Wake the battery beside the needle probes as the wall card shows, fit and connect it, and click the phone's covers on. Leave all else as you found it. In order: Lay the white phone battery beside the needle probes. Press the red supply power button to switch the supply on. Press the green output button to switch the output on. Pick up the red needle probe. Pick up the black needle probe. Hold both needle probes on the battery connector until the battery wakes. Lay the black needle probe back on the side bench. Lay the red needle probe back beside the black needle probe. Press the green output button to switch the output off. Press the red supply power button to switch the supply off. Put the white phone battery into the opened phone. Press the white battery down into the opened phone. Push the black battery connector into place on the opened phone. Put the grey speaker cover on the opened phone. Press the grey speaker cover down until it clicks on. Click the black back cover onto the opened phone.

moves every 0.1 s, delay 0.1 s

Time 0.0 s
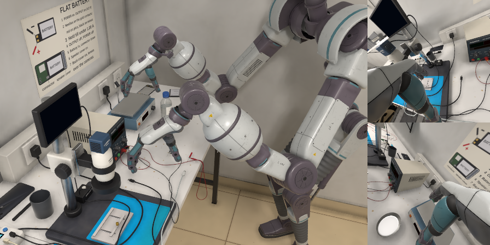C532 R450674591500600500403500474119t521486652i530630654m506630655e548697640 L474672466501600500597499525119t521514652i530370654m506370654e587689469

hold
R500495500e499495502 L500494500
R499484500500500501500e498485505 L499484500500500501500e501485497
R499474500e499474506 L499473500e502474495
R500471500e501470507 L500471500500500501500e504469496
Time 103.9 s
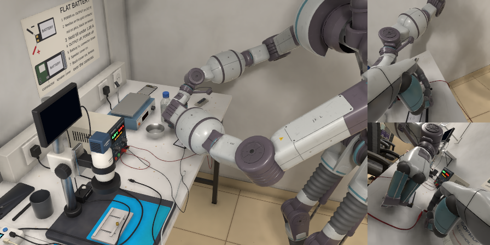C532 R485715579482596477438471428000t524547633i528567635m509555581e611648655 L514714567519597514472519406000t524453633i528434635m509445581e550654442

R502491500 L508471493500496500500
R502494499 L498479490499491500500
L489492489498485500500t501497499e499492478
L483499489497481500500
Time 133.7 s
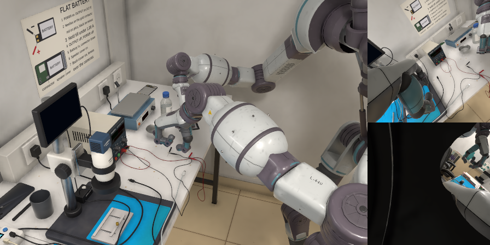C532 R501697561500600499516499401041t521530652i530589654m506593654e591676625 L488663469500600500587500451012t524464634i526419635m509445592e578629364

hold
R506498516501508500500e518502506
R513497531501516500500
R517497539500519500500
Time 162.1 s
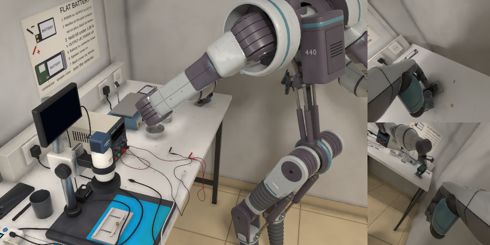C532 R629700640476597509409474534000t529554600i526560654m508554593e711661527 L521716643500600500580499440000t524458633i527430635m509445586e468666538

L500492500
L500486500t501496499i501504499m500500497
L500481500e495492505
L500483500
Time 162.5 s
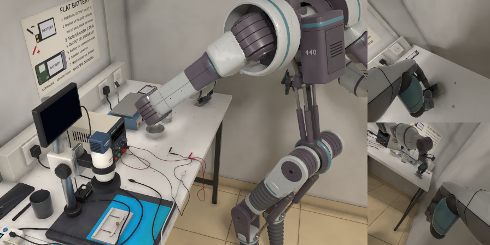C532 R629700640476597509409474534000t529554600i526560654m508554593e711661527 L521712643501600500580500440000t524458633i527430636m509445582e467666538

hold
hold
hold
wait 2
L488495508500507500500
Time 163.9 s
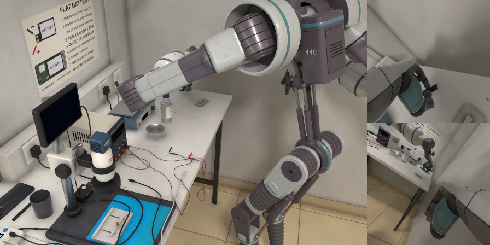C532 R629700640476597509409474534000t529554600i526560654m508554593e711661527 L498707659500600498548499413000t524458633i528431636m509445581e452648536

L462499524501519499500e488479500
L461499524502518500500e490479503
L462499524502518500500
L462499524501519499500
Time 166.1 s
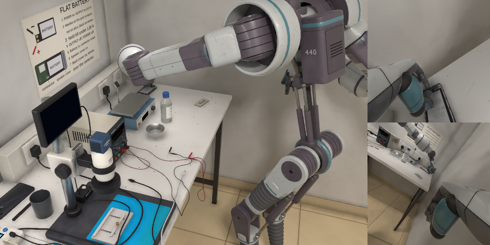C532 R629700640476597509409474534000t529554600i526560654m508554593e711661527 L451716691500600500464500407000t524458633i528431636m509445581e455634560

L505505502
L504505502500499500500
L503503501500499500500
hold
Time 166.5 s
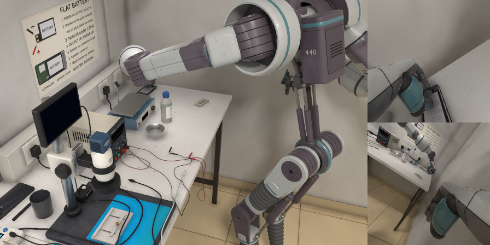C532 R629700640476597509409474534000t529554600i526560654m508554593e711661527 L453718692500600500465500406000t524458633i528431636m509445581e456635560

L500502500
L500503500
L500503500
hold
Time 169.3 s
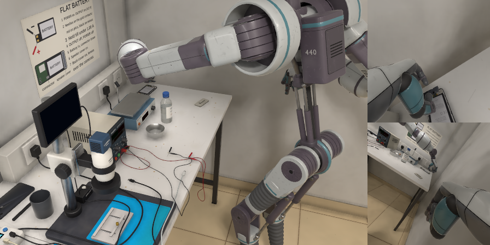C532 R629700640476597509409474534000t529554600i526560654m508554593e711661527 L453709692500600500466500406014t524466633i526419635m509446593e454631559

L502505504499500502500t500503500i500497500
L502505505499500502500t500503500
L501505504499501502500t499504500i499497500
L502505504499501502500t499504500i499497500e503496506
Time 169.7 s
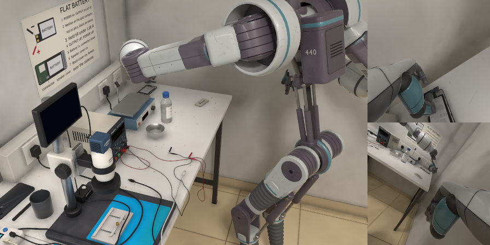C532 R629700640476597509409474534000t529554600i526560654m508554593e711661527 L454711693498600498466498406018t525469633i526416635m509446593e455632561

L502505504500500502500t500504500i500497499
L502506504500500502500t500504500i500497499
L502506504499500502500t500504500i500497500
L502505504499500502500t500504500i499497500
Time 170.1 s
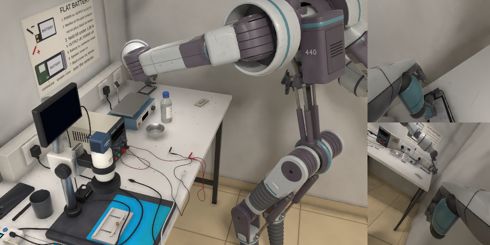C532 R629700640476597509409474534000t529554600i526560654m508554593e711661527 L454713695495600498465496406025t524474633i525412635m509446593e456631564

L502505504499501503500t500504500i499496500
L502506504
L502504505500500502500t499504504i499496504
L501504504t499504507i499497506
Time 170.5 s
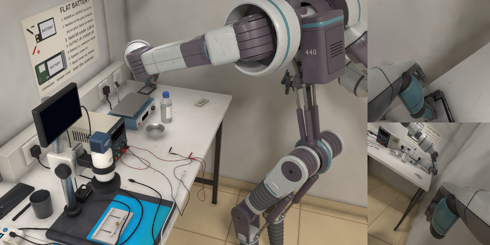C532 R629700640476597509409474534000t529554600i526560654m508554593e711661527 L455715697492600497464494407032t524478633i524408635m509446593e458631567

Lt498504506i499498504
L500501501t498499502
Lt501498500
Lt501497499
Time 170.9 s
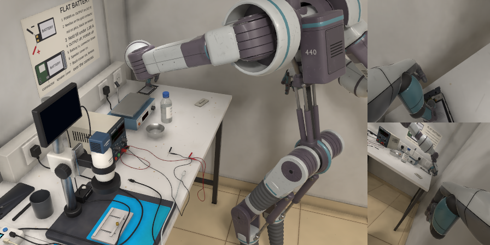C532 R629700640476597509409474534000t529554600i526560654m508554593e711661527 L455716698491600497465494407037t522482640i523404640m509446593e459632568

hold
hold
L496498505499498501500
L492497510499496501500
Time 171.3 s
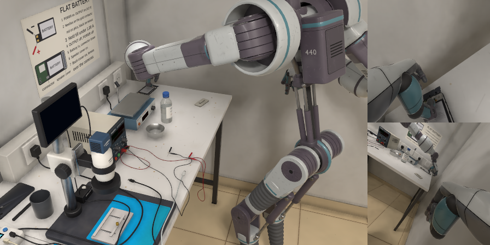C532 R629700640476597509409474534000t529554600i526560654m508554593e711661527 L455717698491600496465494406034t523479639i523404640m509446593e460632568

L490497515500495502500
L490500515500495502500
L490501516499495502500
L491502516499495502500
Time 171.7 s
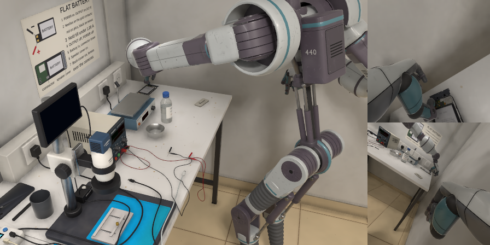C532 R629700640476597509409474534000t529554600i526560654m508554593e711661527 L451716704489599495472492404034t523479639i523404640m509446593e463630574

L492503515500496503500
L493505513500497503500
L496506508500498502500
L500507503
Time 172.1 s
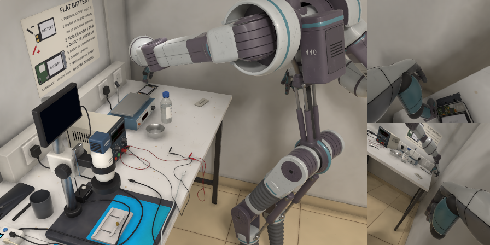C532 R629700640476597509409474534000t529554600i526560654m508554593e711661527 L448717710487599493478491403034t523479639i523404640m509446593e471629583

L500505500
hold
hold
Lt500501500
hold
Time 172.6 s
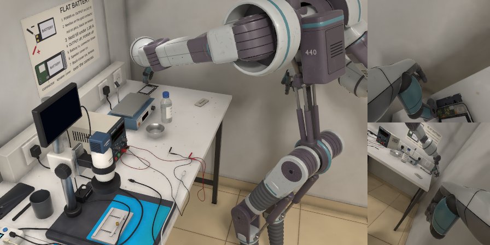C532 R629700640476597509409474534000t529554600i526560654m508554593e711661527 L448719710486599493478490403034t523479638i523404640m509446593e473630584

Lt500501501
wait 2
L501501497
L503501495
L507501494
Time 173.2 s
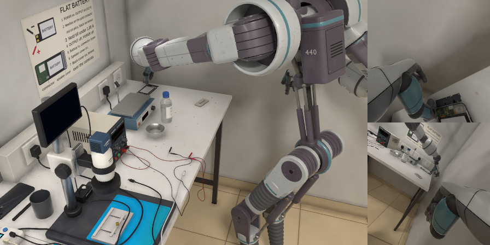C532 R629700640476597509409474534000t529554600i526560654m508554593e711661527 L448719709486599493478490403034t523479639i523404640m509446593e473630584

L511501495t501501500e489499489
L512501495
L512501495
L512501495
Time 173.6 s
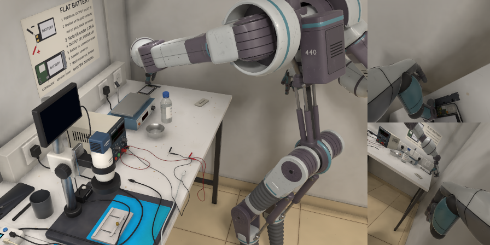C532 R629700640476597509409474534000t529554600i526560654m508554593e711661527 L452719707486599493478490403034t523480639i523404640m509446593e468630579

L512501495t501501501
L512501495
L512501494
L512501494
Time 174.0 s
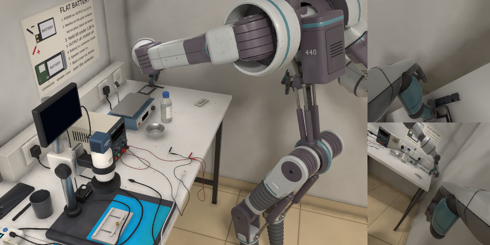C532 R629700640476597509409474534000t529554600i526560654m508554593e711661527 L457719705486599493478490403035t523480639i523404640m509446593e465630576

L512501495t502500500
L512501495
L511501495500500499500
L507501497
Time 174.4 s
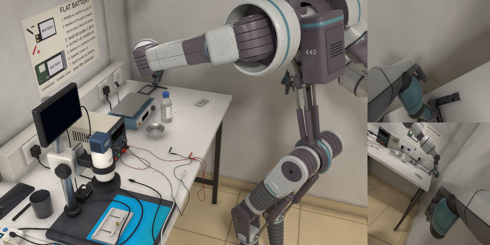C532 R629700640476597509409474534000t529554600i526560654m508554593e711661527 L462719702486599493478490403034t524480639i523404640m509446593e462630572

L503500499t500499499
L501495499501501499500t500497499i501503499m500500499e496495497
L501490496501503498500t500493499i501507499m500500497
L502489492501505497500t500486497i502513496m500501496
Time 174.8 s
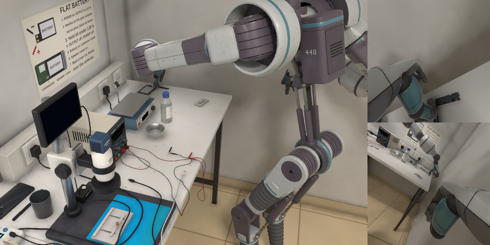C532 R629700640476597509409474534000t529554600i526560654m508554593e711661527 L463717701487599494477491403032t524478638i524406640m509446592e461630571

L505496487501507496500t500501498i500498498m500500501
L507498486502509496500t500502496i500497497
L506498485502509495500t500502497i500500498
L507497486501509495500t500499498i500502498
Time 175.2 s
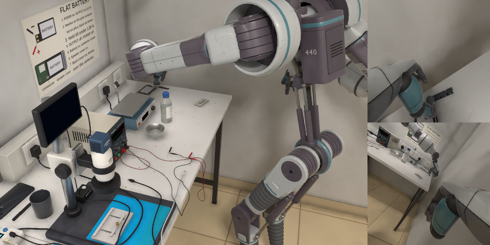C532 R629700640476597509409474534000t529554600i526560654m508554593e711661527 L466715696491600497466495406026t524474634i525409636m509446592e457630565

L506497486501509495500t500497499i500503499
L507497486501509495500t500495500i500505500
L506499486501508495500
L504499492i500505500
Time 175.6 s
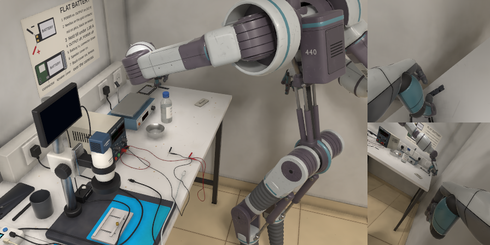C532 R629700640476597509409474534000t529554600i526560654m508554593e711661527 L469714690498600500454499411019t524469633i525415635m509446592e455633559

L502500497t500498500i500503500
Lt500498500
Lt500498500i500501500
Lt501498499i501504499m500500499
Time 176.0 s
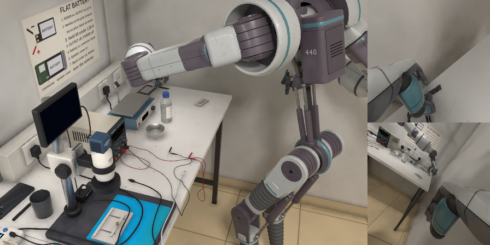C532 R629700640476597509409474534000t529554600i526560654m508554593e711661527 L470714689500600500452500413014t524466633i526419635m509446592e454634557

Lt500501500i500501500m500500501
Lt500499499i500501499m499500500
Lt500499500i500498500m500500501
Lt500499500
Li500499501
L500501500
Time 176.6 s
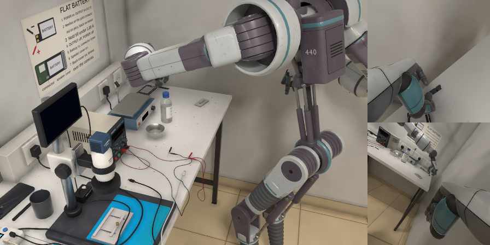C532 R629700640476597509409474534000t529554600i526560654m508554593e711661527 L470714689500600500452500412012t524464633i526419635m509446593e454634557

L501505499500498500500
L503509499499496500500
L503511499e500501500
L502509500500499500500e501501501
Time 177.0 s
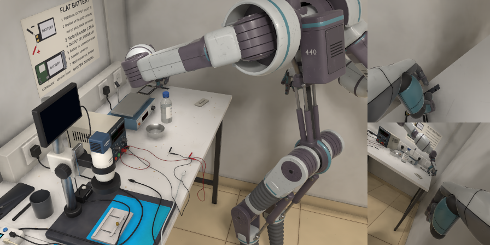C532 R629700640476597509409474534000t529554600i526560654m508554593e711661527 L470716689500600499455500411012t524464633i526419635m509446593e454635557

L500508500
L500507500
hold
hold
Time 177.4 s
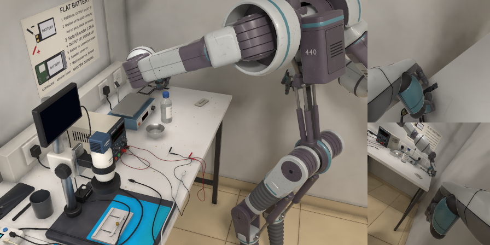C532 R629700640476597509409474534000t529554600i526560654m508554593e711661527 L470719689500600500455500411012t524464633i526420635m509446593e455636558

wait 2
L500501500
Li499499500
hold
Li499499501
hold
L500501500
L500502500t500499500i500501501
Lt500495500i501504500
Li501504500
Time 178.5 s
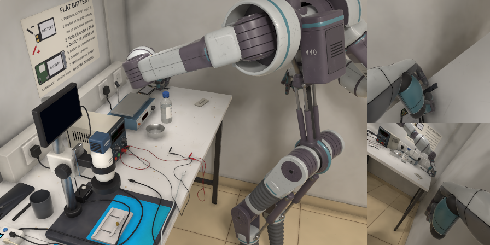C532 R629700640476597509409474534000t529554600i526560654m508554593e711661527 L471719689500600500455500411011t524464633i526420635m509446593e455636558

Li501504500
Li500504501
Lt500498500i500504501
Lt500498500i500504501
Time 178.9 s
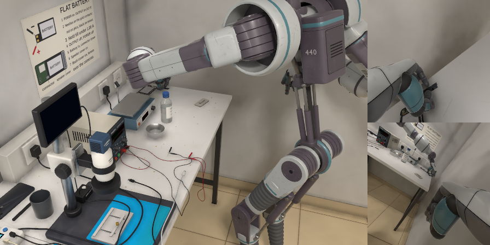C532 R629700640476597509409474534000t529554600i526560654m508554593e711661527 L471719689500600500455500411003t524459633i527426635m509446593e455636558

Lt499497500i500504500
Lt500500499i500501500
Lt500498499i500502499m500500497
Lt501497498m500501496
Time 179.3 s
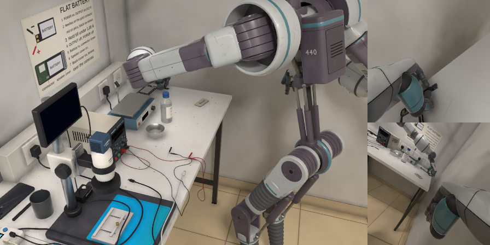C532 R629700640476597509409474534000t529554600i526560654m508554593e711661527 L471719689500600500455500411002t524459633i527427635m509446593e455636558

Lt501496499i501503499m500501496
Lm500500496
Lm500500496
Li500503499m500500496
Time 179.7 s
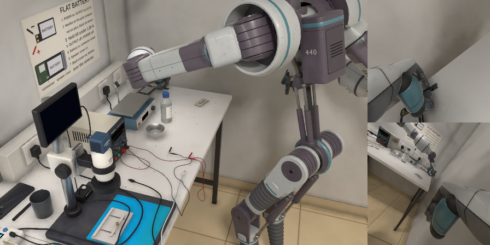C532 R629700640476597509409474534000t529554600i526560654m508554593e711661527 L471719689500600500455500411002t524459633i527427635m509446587e455636558

L500499500
L500495500m500500497
L500490500
L499487500m500499497
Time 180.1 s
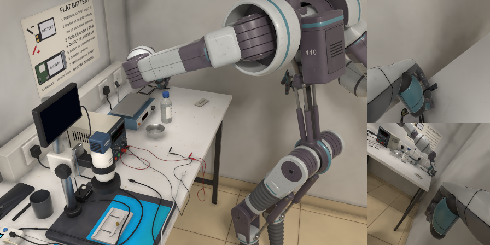C532 R629700640476597509409474534000t529554600i526560654m508554593e711661527 L471718689500600500455500411002t524459633i527427635m509446583e455636557

L499491500
L500497500
hold
hold
hold
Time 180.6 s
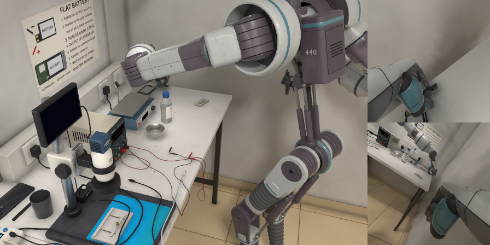C532 R629700640476597509409474534000t529554600i526560654m508554593e711661527 L470715689500600500455500411002t524459633i527427635m509445581e454634557

L494500501
L487501502500499500500
L484501502
L484501502500499500500
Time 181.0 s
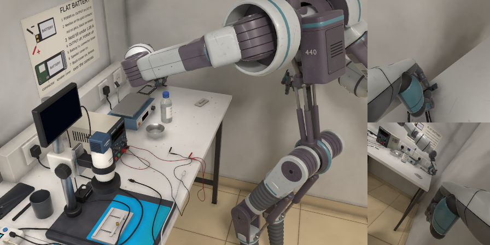C532 R629700640476597509409474534000t529554600i526560654m508554593e711661527 L467715689500600500456500410002t524459633i527427635m509445581e454634557

L484501502
L484501502
L485501502500499500500
L485500502
